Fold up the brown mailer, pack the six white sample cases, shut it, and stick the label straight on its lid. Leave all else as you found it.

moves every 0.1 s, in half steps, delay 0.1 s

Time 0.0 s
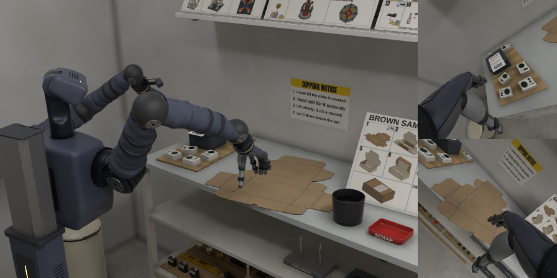C521 R524685654500600500553500585096t515488623i521606624m504606625r487607622l472604602e457603588 L444665759500600500447500415096t515512623i521394624m504394625r487393622l472396602e369659768

hold
R500498500 L500498500
R500490500e500490500 L500490500e500490500
R500480500e500480500 L500480500e500480500
R500472500e500472500 L498472500e500472500
R498466500e500466500 L498466500e500466500
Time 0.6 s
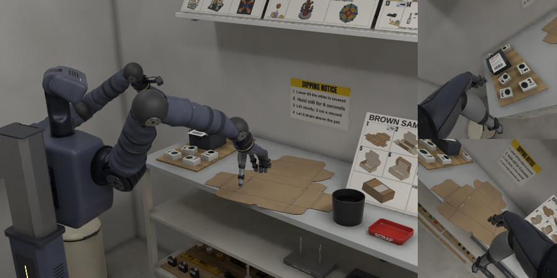C521 R524682654500600500553500585096t515488623i521606624m504606625r487607622l472604602e457601588 L444663759500600500447500415096t515512623i521394624m504394625r487393622l472396602e369657768

R498458500e498460500 L500458500e500458500
R500450500e496458501 L500450500e502454499
R500452500e496460501 L500452500e502456499
R500458500e498462500 L500458500e500460500
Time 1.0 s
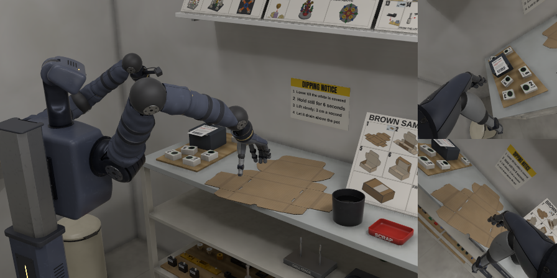C521 R524673654500600500553500585096t515488623i521606624m504606625r487607622l472604602e456593588 L444653759500600500447500415096t515512623i521394624m504394625r487393622l472396602e369648767

R500464500e502462499 L500464500e500464500
R500462500e502460500 L500462500e500462500
R500462500e500460500 L500462500e500462500
R500460500e500460500 L498460500e500460500
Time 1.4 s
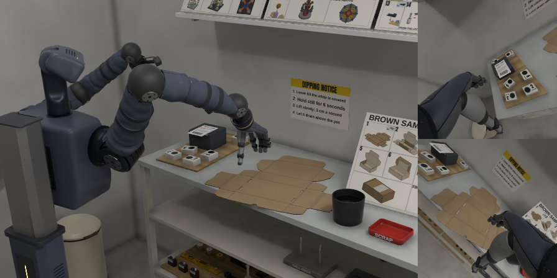C521 R524664654500600500553500585096t515488623i521606624m504606625r487607622l472604602e456584588 L444644759500600500447500415096t515512623i521394624m504394625r487393622l472396602e369639767

R498460500e500460500 L498460500e500460500
R498458500e500460500 L500458500e500460500
R500460500e500460500 L500462500e500460500
R500462500e502460500 L500464500e500462500
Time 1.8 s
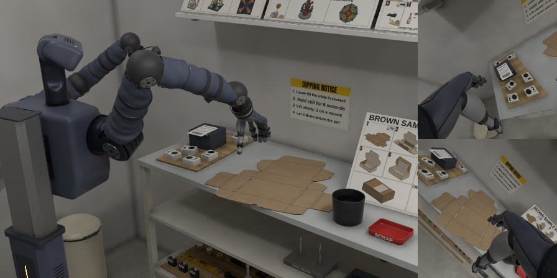C521 R524655654500600500553500585096t515488623i521606624m504606625r487607622l472604602e456575588 L444635759500600500447500415096t515512623i521394624m504394625r487393622l472396602e369630767

R500462500e500460500 L500460500e500460500
R500462500e500462500 L500460500e500460500
R500462500e500462500 L498462500e500462500
R500460500e500462500 L498460500e500462500
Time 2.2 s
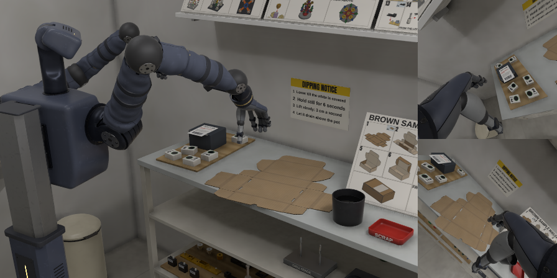C521 R524646654500600500553500585096t515488623i521606624m504606625r487607622l472604602e456566588 L444627759500600500447500415096t515512623i521394624m504394625r487393622l472396602e369621767

R500462500e500462500 L500462500e500462500
R498462500e500462500 L500462500e500462500
R498460500e500460500 L500462500e500462500
R500458500e500460500 L500458500e500460500
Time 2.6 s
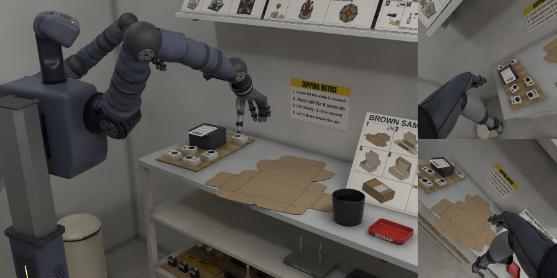C521 R524638654500600500553500585096t515488623i521606624m504606625r487607622l472604602e456558588 L444618759500600500447500415096t515512623i521394624m504394625r487393622l472396602e369613767

R500462500e502462500 L500460500e500460500
R500464500e502462500 L500462500e500462500
R500462500e500462500 L500464500e500462500
R500460500e500462500 L498462500e500462500
